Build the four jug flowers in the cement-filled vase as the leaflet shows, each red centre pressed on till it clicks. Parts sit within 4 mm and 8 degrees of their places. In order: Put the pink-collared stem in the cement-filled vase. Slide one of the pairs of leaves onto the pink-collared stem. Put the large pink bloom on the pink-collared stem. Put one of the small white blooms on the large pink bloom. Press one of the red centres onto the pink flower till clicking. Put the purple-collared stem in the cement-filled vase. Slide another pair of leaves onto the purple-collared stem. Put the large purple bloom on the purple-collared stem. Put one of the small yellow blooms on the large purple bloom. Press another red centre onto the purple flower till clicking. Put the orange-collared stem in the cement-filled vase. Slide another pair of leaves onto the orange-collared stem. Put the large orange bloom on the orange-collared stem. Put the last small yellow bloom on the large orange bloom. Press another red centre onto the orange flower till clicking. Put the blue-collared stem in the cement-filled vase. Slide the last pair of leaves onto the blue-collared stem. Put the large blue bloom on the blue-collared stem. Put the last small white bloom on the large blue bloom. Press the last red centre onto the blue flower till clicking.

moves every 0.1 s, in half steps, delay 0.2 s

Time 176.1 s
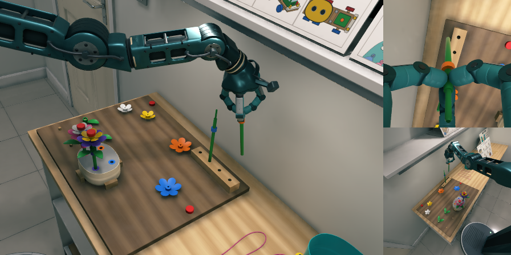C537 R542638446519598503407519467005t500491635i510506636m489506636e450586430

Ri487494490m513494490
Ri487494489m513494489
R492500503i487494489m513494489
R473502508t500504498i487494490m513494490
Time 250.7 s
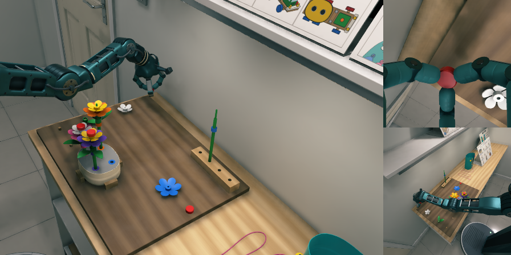C537 R472688552512598516422519441018t500483636i515509636m485509636e413641479

R500456497e500456500
R500458500e500454500
R500458500e501454502
R500456500e501454502
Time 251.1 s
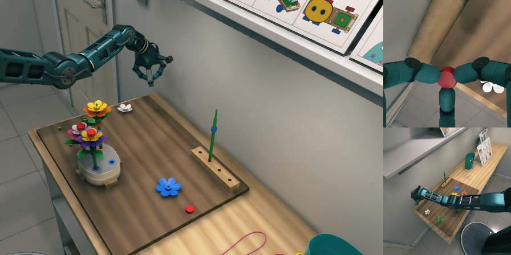C537 R472677552512598516422519441018t500483636i515509636m485509636e413631479

R500454500e500454500
R500454500e500454500
R500452500e500454500
R499454498e500454500
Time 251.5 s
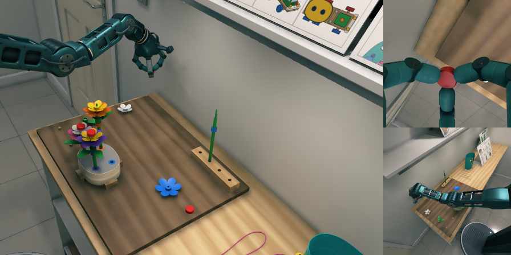C537 R472668552512598516422519441018t500483636i515509636m485509636e413621479

R500456500e500456500
R500456500e501456502
R500458500e501456502
R500456500e500456500
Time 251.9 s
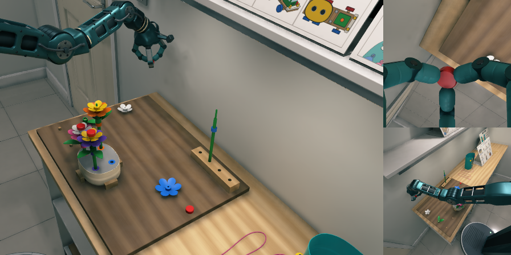C537 R472658552512598516422519441018t500483636i515509636m485509636e413611479

R499460498e500456500
R500456500e500454500
R500456500e500454500
R500460500e500454500
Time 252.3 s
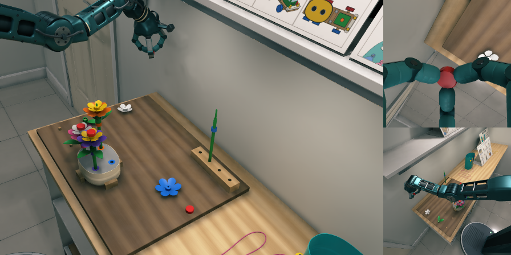C537 R472649552512598516422519441018t500483636i515509636m485509636e413602479

R500472500e500462500
R500482500e500476500
hold
hold
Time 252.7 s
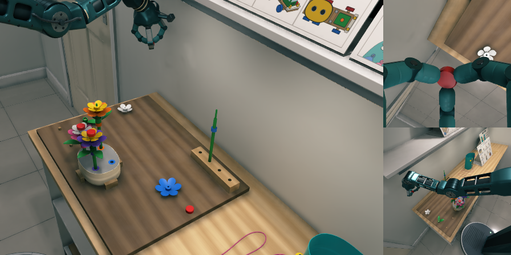C537 R472641552512598516422519441018t500483636i515509636m485509636e413593479

hold
hold
R493498480
R485498456500502500500
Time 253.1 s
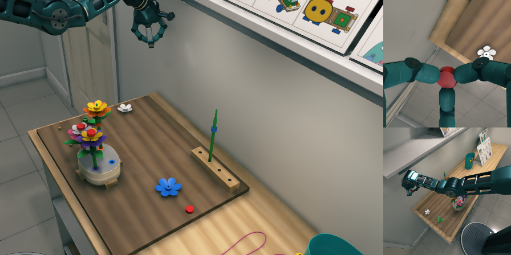C537 R472640552512598516422519441018t500483636i515509636m485509636e413592479

R474502429498506501500
R468502414498510501500
R462504403497516500500
R458502399497520500500
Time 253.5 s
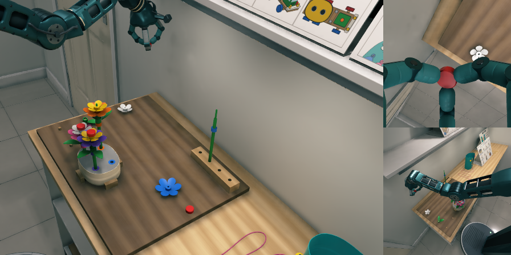C537 R469640544513598516421519442018t500483636i515509636m485509636e409602473

R460502397497522500500
R460504397496522501500
R460504397494522499500
R463502398496522498500
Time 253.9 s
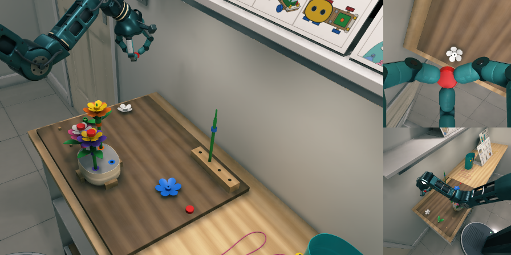C537 R462640525515598514415520451018t500483636i515509636m485509636e401618460

R463502398497522500500
R460504397497522500500
R460504397496522498500
R461504399496522498500
